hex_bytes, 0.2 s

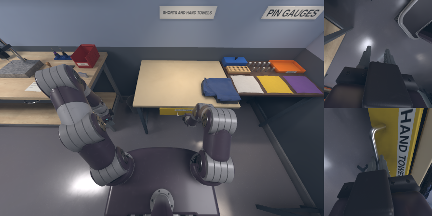R 224 893 509, 2 73 69, 1 -69 73, 12. L -364 696 354, -1 100 1, 50 1 -87, 40. Base. Head 0 56. Camera 1594, 0 83 56, 100 0 0

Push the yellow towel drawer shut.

80381E81C800800800FFF80080080080080080093C800800800800800
